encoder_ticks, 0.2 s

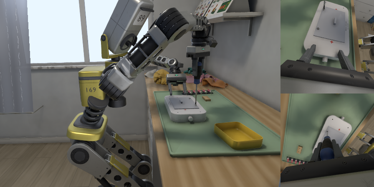R joints 137 19 -113 87 134 -89 111, 412 -60 211, 0 0 -100, -78 -62 0, 29. L joints 111 70 -115 120 135 -50 -61, 368 142 63, 0 -75 -66, -100 0 0, 70. Torso joints 232. Base. Camera 136 -999 383, 1 96 -27, 100 -2 -2
3605,2259,766,3041,3569,1035,3310,29,3306,2850,744,3412,3581,1476,1360,70,232,0,0,2048

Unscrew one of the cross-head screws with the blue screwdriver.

3557,2270,825,3034,3525,1000,2996,0,3300,2845,736,3413,3568,1482,1360,70,232,0,0,2048
